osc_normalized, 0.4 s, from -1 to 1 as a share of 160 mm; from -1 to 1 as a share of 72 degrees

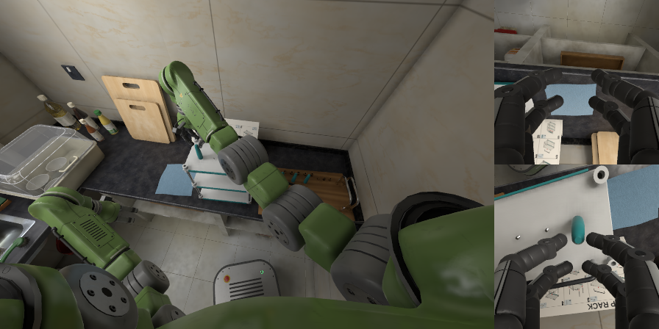R 602 114 407, -1 0 -100, 48 88 0, 21, tips 18 -18 147, 18 19 147, -18 14 145, -18 -13 144. L 398 434 247, 22 -6 -97, 26 96 0, 32, tips 18 24 146, 18 -24 147, -18 -24 146, -18 24 146. Base. Camera 106 -9 902, 57 -9 -81, -16 -99 0

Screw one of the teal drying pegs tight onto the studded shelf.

[0.005, 0.087, 0.002, 0.006, 0.004, 0.673, 0.68, 0.000, 0.000, 0.000, 0.000, 0.000, 0.000, 0.000, 0.008, 0.005, 0.000, -0.007, 0.005, 0.000, 0.000, 0.000, 0.000, 0.000, 0.000, 0.49, 0.000, 0.000, 0.000, 0.000, 0.000, 0.000, 0.000, 0.000, 0.000, 0.000, 0.000, 0.000, 0.000, 0.000, 0.000]
